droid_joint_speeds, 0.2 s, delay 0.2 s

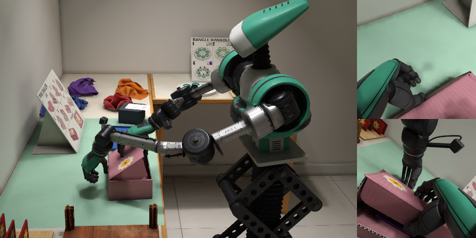R joints 56 34 -68 119 14 -88 71, 495 -41 920, 20 0 -98, 98 -2 20, 65, tips 15 4 125, 21 85 126, 5 84 126, -12 85 121, -27 87 109. L joints 67 5 -55 47 62 -66 31, 614 -40 855, -39 -38 -84, -92 19 34, 21, tips 15 -29 124, 21 -66 125, 4 -65 125, -12 -66 122, -27 -68 109. Torso joints 267. Base. Camera 627 1631 1688, -17 -92 -35, -99 17 3

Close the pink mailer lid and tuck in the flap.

[-0.08, 0.04, -0.11, 0.05, -0.31, 0.06, 0.12, 0.50, 0.000, 0.000, 0.000, 0.000, -0.010, 0.000, -0.002, -0.008, -0.003, 0.000, -0.015, 0.000, 0.000, -0.012, 0.000, 0.00, 0.00, 0.00, 0.00, 0.00, 0.00, 0.00, 0.74, 0.002, 0.005, 0.000, 0.000, 0.000, 0.000, 0.000, 0.000, 0.000, 0.000, 0.000, 0.000, 0.000, 0.000, 0.000, -0.001, 0.000, 0.000, 0.00]
